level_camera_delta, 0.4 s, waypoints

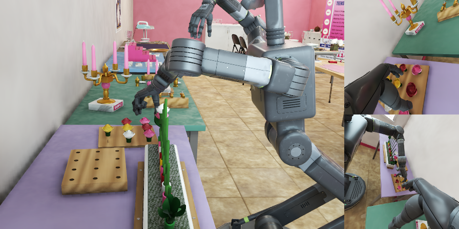R 145 105 1585, 0 100 0, -53 0 -85, 96, tips 15 -12 123, 21 106 124, 4 106 125, -13 107 122, -28 104 102. L -89 404 1322, -4 100 2, 82 4 -57, 75, tips 15 -1 125, 24 -92 125, 6 -92 126, -9 -40 66, -22 -39 59. Base. Camera 501, 1 29 96, 100 -3 0

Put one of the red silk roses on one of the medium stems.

R500500500500500500500 L499526504501503500499t500500500i500501500m500501500r500500500l500500500 B500500500
